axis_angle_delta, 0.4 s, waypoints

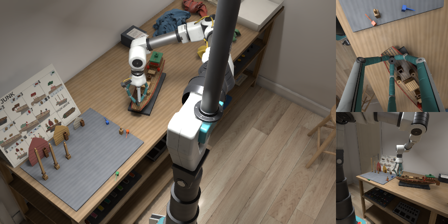R 438 -364 103, 1 0 -100, 61 -79 1, 17, tips 0 -15 199, 13 7 199, -12 7 199. Base. Camera -233 734 1524, 27 -59 -76, -89 -46 5

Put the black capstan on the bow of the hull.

position: 0.0 -0.1 -1.0; gripper: 0.2; thumb: 0.0 0.4 -0.1; index: -0.6 -0.5 -0.2; middle: 0.6 -0.3 -0.2
base: 0.0 0.0 0.0
